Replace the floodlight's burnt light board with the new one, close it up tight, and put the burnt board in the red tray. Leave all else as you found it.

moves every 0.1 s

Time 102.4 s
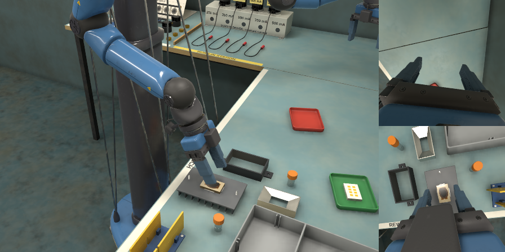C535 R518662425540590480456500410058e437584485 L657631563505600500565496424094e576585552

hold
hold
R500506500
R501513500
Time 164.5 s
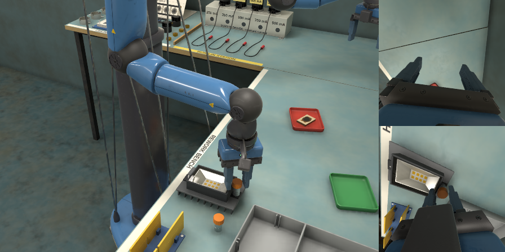C535 R530666419500600500597500525034e464596461 L657631563505600500564496424094e576585552

R500499500500450499466
R500500500500468499500
R500500500500487500500
hold
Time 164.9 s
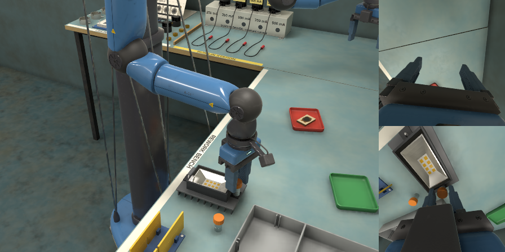C535 R530665419500600500573500569029e464596461 L657631563505600500564496424094e576585552

R500500500500499500500
hold
hold
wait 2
R499501500500522500500
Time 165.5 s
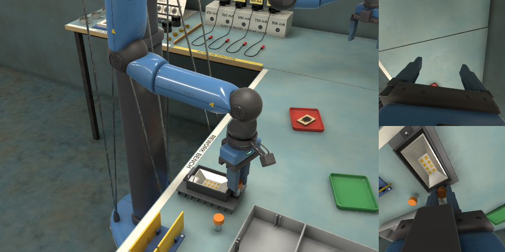C535 R531665419500600500572500569023e464596461 L657631563505600500564496424094e576585552

R499502500500543500500
R499502500500550500500
R499503500500551500500
R499503500500550500500
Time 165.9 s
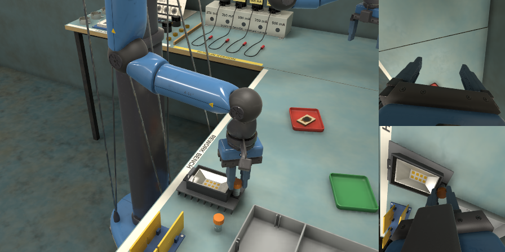C535 R531665419500600500600500506023e464596461 L657631563505600500564496424094e576585552

R499503500500550500500
R499503500500551500500
R499503500500551501500
R499503500500551501500
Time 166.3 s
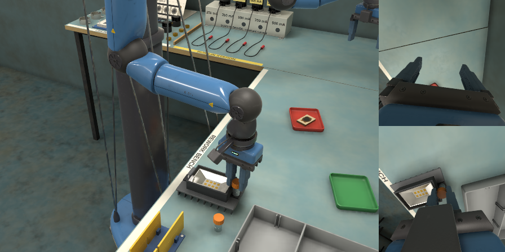C535 R531665419500600500576500435023e464596461 L657631563505600500564496424094e576585552

R499503500500550500500
R499503500500551501500
R499503500500551501500
R499503500500551500500
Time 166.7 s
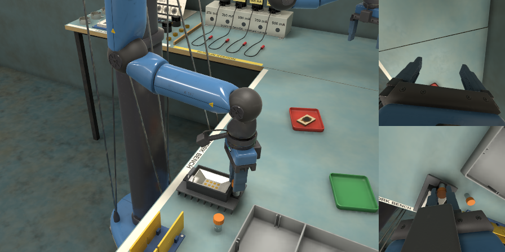C535 R531665419500600500510500400023e464596461 L657631563505600500564496424094e576585552

R499503500500551500500
R499503500500551500500
R499503500500550500500
R499503500500550500500
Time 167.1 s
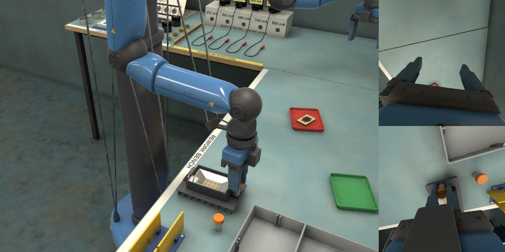C535 R531666419500600500438500422023e464596461 L657631563505600500564496424094e576585552

R499503500500551500500
R499503500500551500500
R499503500500551500500
R499503500500551500500
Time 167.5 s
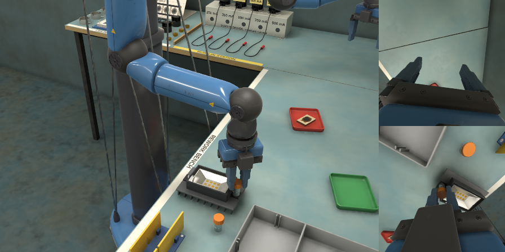C535 R531666419500600500401500487023e464596461 L657631563505600500564496424094e576585552

R499503500500547500500
R499503500500530500500
hold
hold
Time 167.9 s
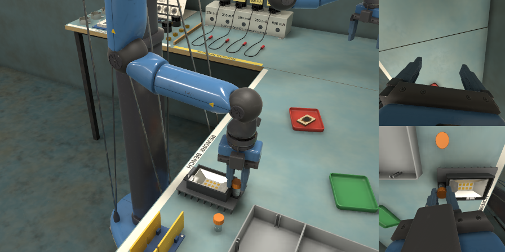C535 R530666419500600500405500531023e464596461 L657631563505600500564496424094e576585552

hold
R500503501500501500500
hold
hold
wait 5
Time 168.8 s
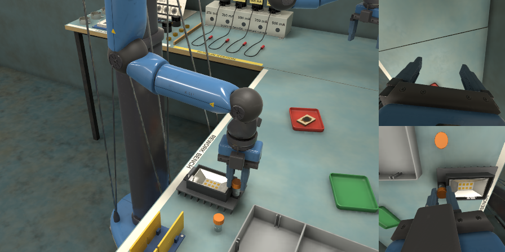C535 R530666419500600499405500532023e464596461 L657631563505600500564496424094e576585552

R500503501501509500500
R500503501500516500500
R500503500500513500500
hold
